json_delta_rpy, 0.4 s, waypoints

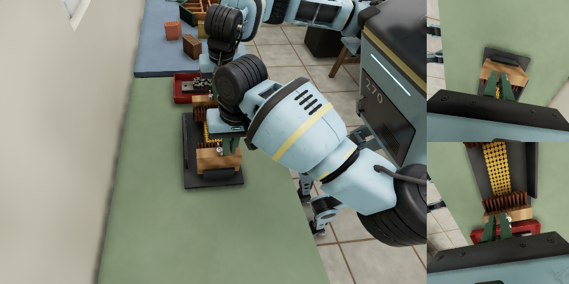R 593 -90 146, 0 0 -100, 100 1 0, 10. L 593 119 148, 0 0 -100, 100 1 0, 8. Base. Camera 683 430 596, -10 -60 -80, -99 11 4

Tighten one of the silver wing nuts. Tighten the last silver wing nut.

{"right": {"position": {"x": 19.6, "y": -14.7, "z": 8.5}, "rotation": {"roll": 0.5, "pitch": -0.2, "yaw": 0.0}, "grip": 0.29}, "left": {"position": {"x": 20.2, "y": -13.7, "z": 9.0}, "grip": 0.29}, "base": {"forward": 0.0, "left": -0.2, "turn_left": 0.0}}
